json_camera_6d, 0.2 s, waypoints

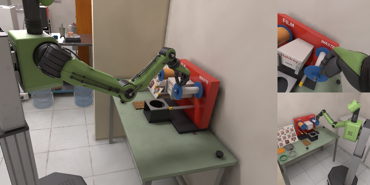R 239 -53 1177, -3 83 56, 98 -10 19, 1, tips 15 38 124, 25 53 125, 6 55 125, -10 43 55. Base. Camera 775, 8 -89 -44
{"arm": {"position": [0.239, -0.053, 1.177], "rotation": [-0.215, -0.553, 0.805, 0.976, -0.100, 0.193], "gripper": 0.001, "thumb": [0.015, 0.038, 0.124], "index": [0.025, 0.053, 0.125], "middle": [0.006, 0.055, 0.125], "ring": [-0.010, 0.043, 0.055]}, "base": [0.000, 0.000, 0.000]}

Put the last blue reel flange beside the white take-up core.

{"arm": {"position": [0.239, -0.053, 1.177], "rotation": [-0.217, -0.551, 0.806, 0.976, -0.099, 0.195], "gripper": 0.006, "thumb": [0.015, 0.035, 0.124], "index": [0.025, 0.056, 0.125], "middle": [0.006, 0.058, 0.125], "ring": [-0.010, 0.043, 0.055]}, "base": [0.000, 0.000, 0.000]}
